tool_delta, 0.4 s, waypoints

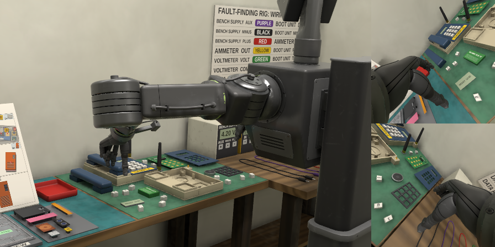R 245 408 1694, 0 100 0, -81 0 59, 81, tips 13 -10 103, 18 89 104, 3 90 105, -11 90 102, -24 88 86. L -169 410 1301, 1 100 0, 54 0 -84, 81, tips 12 9 104, 20 -86 105, 6 -87 105, -9 -33 56, -18 -33 51. Base. Camera 526, 1 21 98, 100 -5 0

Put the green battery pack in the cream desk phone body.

R500500500t500500500 L545483518500500557472t500480502i500514500m500514500r500499498l500500499 B500500500
